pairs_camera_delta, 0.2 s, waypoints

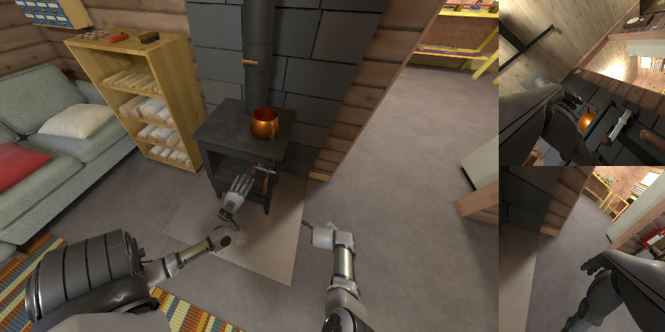R 342 327 796, 0 64 77, 82 -44 37, 96, tips 15 -12 123, 26 105 124, 5 106 125, -16 106 122, -40 102 103. L -17 94 771, 36 -63 69, -37 58 72, 96, tips 15 12 123, 26 -105 124, 5 -106 125, -16 -106 122, -39 -99 105. Base. Camera 1328, 0 -64 -77

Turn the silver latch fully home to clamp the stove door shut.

done
